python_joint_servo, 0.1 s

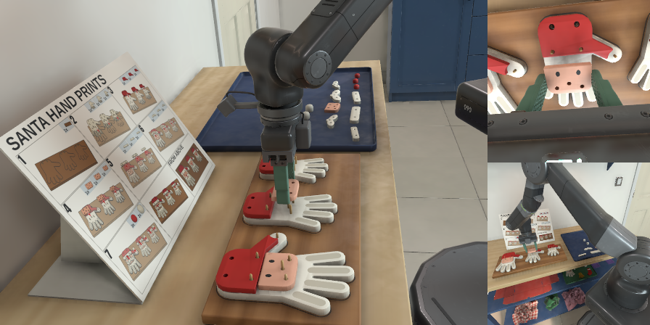R joints -20 59 65 0 56 44, 659 146 75, 0 0 -100, -41 -91 0, 59. Torso joints 455. Base. Camera 837 841 497, -14 -88 -46, -97 21 -10
arm.servo_j([-0.343, 1.022, 1.142, 0.005, 0.979, 0.765])
arm.gripper.move(0.059)
torso.move(0.455)
base.move(0.000, 0.000, 0.000)

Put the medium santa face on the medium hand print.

arm.servo_j([-0.343, 1.025, 1.142, 0.005, 0.974, 0.765])
arm.gripper.move(0.055)
